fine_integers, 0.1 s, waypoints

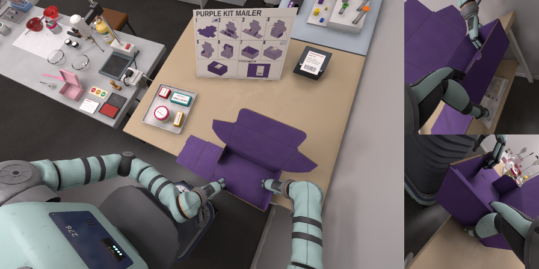R 480 -299 817, 3 -16 -99, -16 97 -17, 6, tips 12 37 103, 17 55 104, 4 54 105. L 337 -128 858, 5 -1 -100, -97 22 -5, 65, tips 13 -1 105, 18 -78 105, 4 -78 105. Base. Camera 346 -177 1623, 17 29 -94, 62 -77 -13
47979,-29879,81740,-2548,30993,-2615,554,1237,3656,10332,1705,5548,10427,358,5392,10471,33723,-12802,85848,-19387,24333,-620,6469,1269,-88,10468,1769,-7828,10517,392,-7807,10545,0,0,0

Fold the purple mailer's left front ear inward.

47766,-30233,80145,-2420,31103,-2649,0,1369,4951,9814,1704,5412,10325,383,4587,10265,35276,-10342,90271,-19286,24423,-569,8050,1271,1078,10362,1874,-9018,10420,393,-8951,10538,-2,1,0
